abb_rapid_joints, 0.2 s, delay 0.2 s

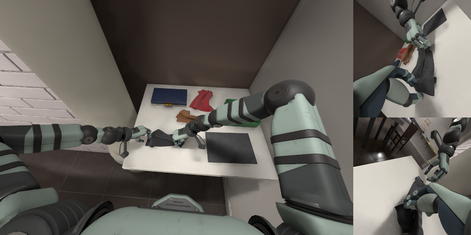R joints 107 7 30 98 -7 -11 -89, 424 20 25, 0 1 -100, -5 100 1, 0, tips 16 39 105, 22 46 107, 5 39 105, -9 36 47. L joints 104 65 37 121 4 11 -99, 427 192 43, 10 -12 -99, -68 72 -16, 24, tips 13 -21 104, 20 -58 105, 5 -58 105, -8 -34 56. Torso joints 787. Base. Head 5 54. Camera 127 8 670, 58 5 -81, 8 -100 0
T_ROB_R: MoveAbsJ [106.7,7.1,30.0,98.0,-7.1,-10.9,-89.0], vmax, fine, tool0;
T_ROB_R: g_MoveTo 0.0;
T_ROB_R: Set_thumb [15.6,38.8,104.9];
T_ROB_R: Set_index [22.2,45.6,106.5];
T_ROB_R: Set_middle [5.2,38.9,104.8];
T_ROB_R: Set_ring [-8.5,36.2,46.6];
T_ROB_L: MoveAbsJ [104.0,64.7,37.0,121.3,4.3,11.3,-98.8], vmax, fine, tool0;
T_ROB_L: g_MoveTo 24.5;
T_ROB_L: Set_thumb [12.7,-21.0,104.5];
T_ROB_L: Set_index [19.7,-58.1,105.2];
T_ROB_L: Set_middle [5.3,-58.1,105.0];
T_ROB_L: Set_ring [-8.2,-33.8,55.6];
Set_torso [787.2];
Set_base [0.0,0.0,0.0];
Set_head [4.6,54.4];

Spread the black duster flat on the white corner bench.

T_ROB_R: MoveAbsJ [106.3,7.0,29.9,97.7,-7.2,-10.9,-89.1], vmax, fine, tool0;
T_ROB_R: Set_thumb [17.7,73.1,85.6];
T_ROB_R: Set_index [15.3,26.9,98.2];
T_ROB_R: Set_middle [3.0,24.8,95.5];
T_ROB_R: Set_ring [-8.5,35.7,47.0];
T_ROB_L: MoveAbsJ [101.7,61.3,39.8,124.7,7.9,26.6,-85.2], vmax, fine, tool0;
T_ROB_L: g_MoveTo 24.7;
T_ROB_L: Set_thumb [12.6,-20.8,104.5];
T_ROB_L: Set_index [19.9,-58.0,104.5];
T_ROB_L: Set_middle [5.4,-58.2,105.0];
T_ROB_L: Set_ring [-8.2,-33.8,56.2];
Set_torso [789.6];
Set_base [0.0,0.2,0.0];
